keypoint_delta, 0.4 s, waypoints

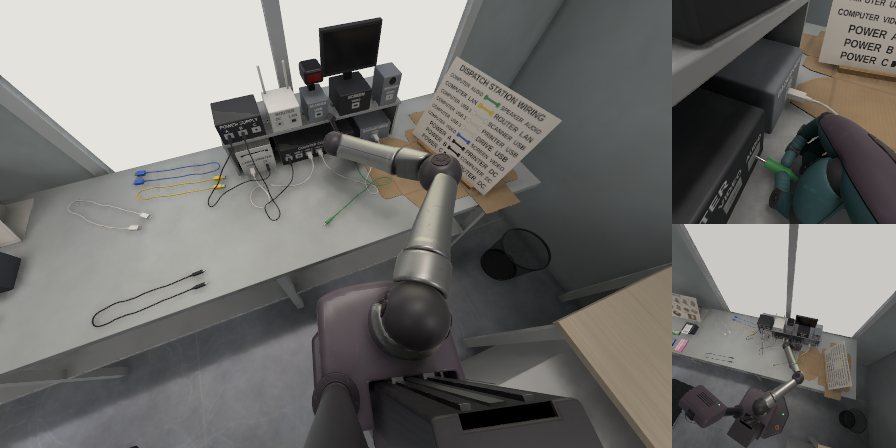R 62 738 759, -17 88 44, 93 -1 37, 0, tips 18 35 106, 19 55 108, 7 45 62, -10 43 56, -22 42 51. Base. Head -6 61. Camera 754, 0 87 49, 100 0 0

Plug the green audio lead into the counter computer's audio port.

R498493504501502499501502499t500506497i501494496m500500501r500500500l500500500 B500500500
